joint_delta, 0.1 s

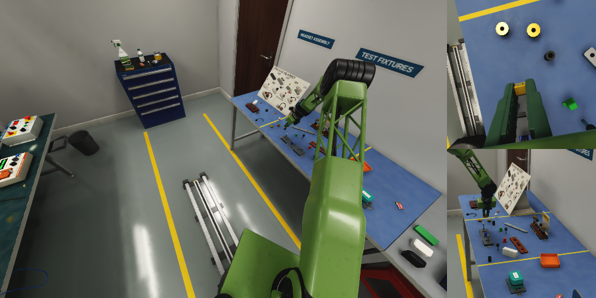R joints -8 62 79 -148 -29 -75, 1055 204 85, 19 29 -94, 84 -55 0, 14. Torso joints 816. Base. Camera 9 230 892, 58 29 -76, 45 -89 0

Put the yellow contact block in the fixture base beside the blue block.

R510459556508508486486 B500500500
